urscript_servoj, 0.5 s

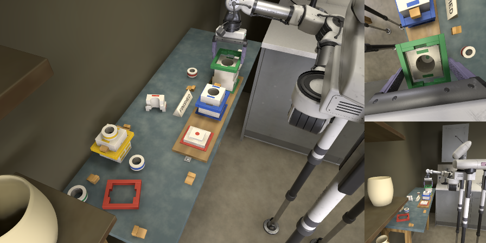R joints 97 102 -78 106 -65 100 -78, 570 -283 150, -6 16 -98, 100 2 -6, 107. Torso joints 670. Base. Camera 356 678 830, 27 -61 -74, -92 -40 0
servoj([1.7013, 1.7791, -1.3625, 1.8490, -1.1354, 1.7379, -1.3680])
rq_move(6)
set_torso([0.670])
set_base([0.000, 0.000, 0.0000])

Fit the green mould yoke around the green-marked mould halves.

servoj([1.7469, 1.6906, -1.3891, 1.8869, -1.1756, 1.6660, -1.4005])
rq_move(29)
set_base([0.000, 0.000, 0.0001])
